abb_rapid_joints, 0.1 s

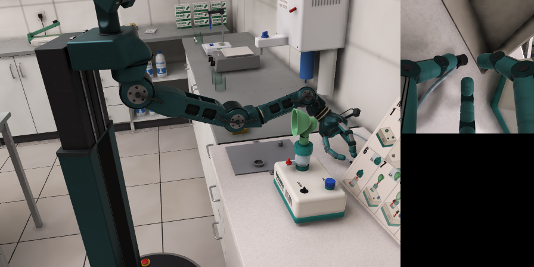R joints -19 58 45 -34 -66 131, 748 31 47, 33 -83 -45, -72 -53 45, 30, tips 0 -24 152, 20 11 152, -20 12 152. Torso joints 579. Base. Camera 418 -1030 682, -13 88 -46, 99 11 -7
MoveAbsJ [-18.8,58.5,45.5,-33.8,-65.6,130.7], vmax, fine, tool0;
g_MoveTo 30.2;
Set_thumb [0.0,-23.6,152.0];
Set_index [19.9,11.5,152.2];
Set_middle [-20.4,11.8,152.5];
Set_torso [578.7];
Set_base [0.0,0.0,0.0];

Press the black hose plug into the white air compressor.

MoveAbsJ [-16.8,58.4,41.6,-33.6,-61.5,131.1], vmax, fine, tool0;
g_MoveTo 30.5;
Set_index [20.0,11.9,152.6];
Set_middle [-19.8,11.5,153.1];
